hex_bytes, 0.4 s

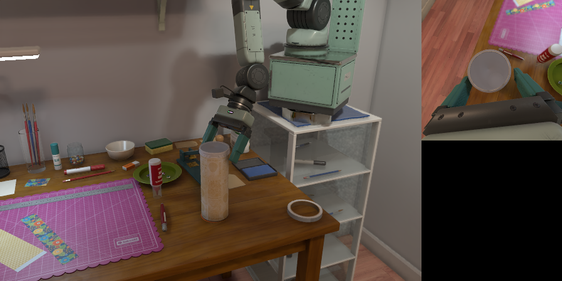R 18 388 868, -42 79 -45, -74 0 68, 94. Camera 573, 0 38 93, 100 1 0

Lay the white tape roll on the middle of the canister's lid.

4F153A77A7CC7068756CF
